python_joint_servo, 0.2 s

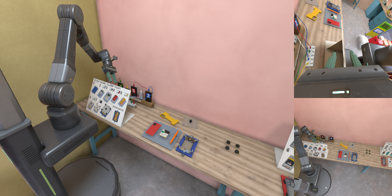R joints -26 45 90 -25 88 114, 462 22 256, -37 -65 -66, -87 -2 50, 44. Torso joints 439. Base. Camera -229 -712 711, 72 45 -52, 54 -84 2
arm.servo_j([-0.446, 0.790, 1.573, -0.441, 1.529, 1.997])
arm.gripper.move(0.044)
torso.move(0.439)
base.move(0.000, 0.000, 0.000)

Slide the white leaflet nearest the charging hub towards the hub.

arm.servo_j([-0.454, 0.806, 1.612, -0.436, 1.480, 2.026])
